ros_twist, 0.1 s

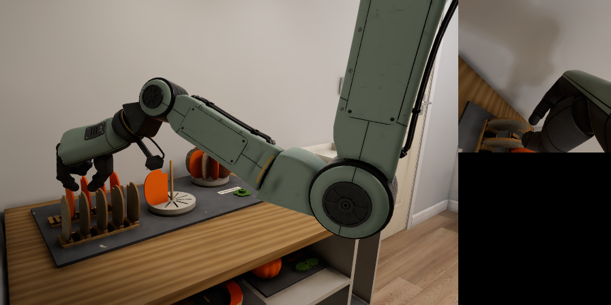R 562 253 159, 58 -3 -82, 28 95 16, 4, tips 20 39 149, 21 73 150, 8 52 90, -13 48 80. Base. Camera -109 386 386, 77 -59 -24, -60 -80 2

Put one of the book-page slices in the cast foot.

twist: {linear: {x: -0.031, y: 0.075, z: -0.021}, angular: {x: -0.03, y: -0.25, z: 0.57}}
gripper: {position: 0.004}
thumb: {thumb_x: 0.000, thumb_y: 0.000, thumb_z: 0.000}
index: {index_x: 0.000, index_y: 0.000, index_z: 0.000}
middle: {middle_x: 0.000, middle_y: 0.000, middle_z: 0.000}
ring: {ring_x: 0.000, ring_y: 0.000, ring_z: 0.000}
cmd_vel: {linear: {x: 0.000, y: 0.000}, angular: {z: 0.00}}
